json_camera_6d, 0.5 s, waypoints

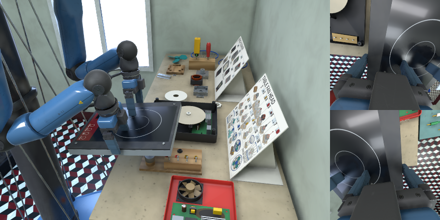R -149 95 829, 16 76 63, -15 65 -74, 94. L -115 -10 995, 11 92 37, -19 39 -90, 94. Base. Camera 742, -3 -85 -53
{"right": {"position": [-0.149, 0.095, 0.829], "rotation": [0.976, -0.026, -0.216, -0.147, 0.654, -0.742], "gripper": 0.094}, "left": {"position": [-0.115, -0.010, 0.995], "rotation": [0.977, -0.025, -0.212, -0.185, 0.388, -0.903], "gripper": 0.094}, "base": [0.000, 0.000, 0.000]}

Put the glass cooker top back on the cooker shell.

{"right": {"position": [-0.146, 0.085, 0.838], "rotation": [0.976, -0.039, -0.216, -0.135, 0.671, -0.730], "gripper": 0.094}, "left": {"position": [-0.116, -0.007, 0.984], "rotation": [0.976, -0.031, -0.215, -0.188, 0.370, -0.910], "gripper": 0.094}, "base": [0.005, 0.021, 0.000]}
